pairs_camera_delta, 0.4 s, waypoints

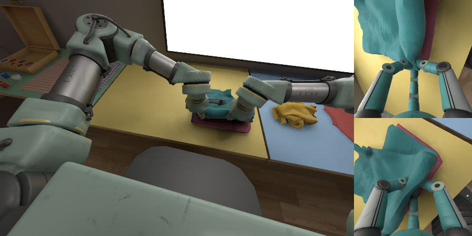R 274 -9 561, 24 27 93, -17 96 -23, 3, tips 0 -15 145, 5 4 142, -5 5 143. L 98 -37 569, 19 26 95, 34 89 -31, 4, tips 0 14 143, 6 -3 142, -10 -2 143. Base. Camera 543, 0 -58 -81

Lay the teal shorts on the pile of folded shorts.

R: position x=+3 y=+27 z=+16 rotation rx=+1.6 ry=+0.7 rz=+0.5 grip=+15 thumb thumb_x=+0 thumb_y=+24 thumb_z=-14 index index_x=-23 index_y=-14 index_z=-19 middle middle_x=+23 middle_y=-16 middle_z=-21 | L: position x=+2 y=+26 z=+18 rotation rx=+1.5 ry=+0.4 rz=+0.2 grip=+12 thumb thumb_x=+0 thumb_y=-19 thumb_z=-12 index index_x=-24 index_y=+14 index_z=-21 middle middle_x=+28 middle_y=+13 middle_z=-22 | base forward=+0 left=+0 turn_left=+0.0
